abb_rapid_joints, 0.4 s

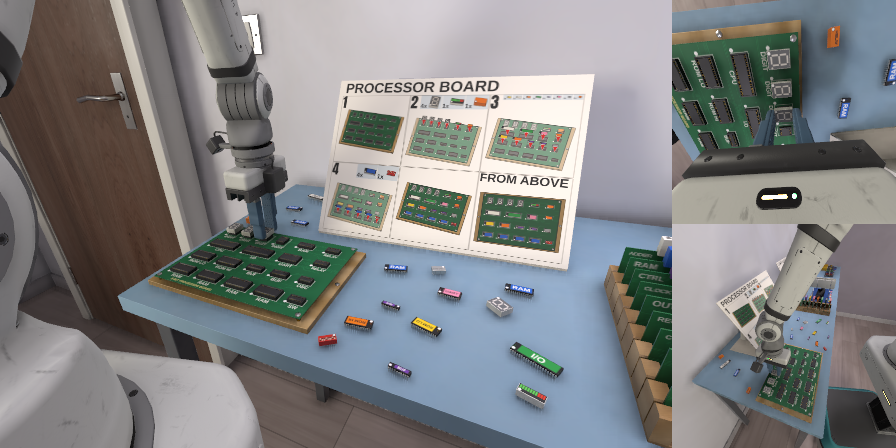R joints -4 36 117 1 27 -72, 530 33 41, 1 1 -100, 97 -25 1, 24. Torso joints 485. Base. Camera -12 -221 324, 88 20 -44, 19 -98 -6
MoveAbsJ [-3.9,36.1,116.7,0.9,26.7,-72.3], vmax, fine, tool0;
g_MoveTo 24.1;
Set_torso [484.6];
Set_base [0.0,0.0,0.0];

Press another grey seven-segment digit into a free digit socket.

MoveAbsJ [-3.8,36.6,116.6,0.9,26.4,-72.3], vmax, fine, tool0;
g_MoveTo 0.1;
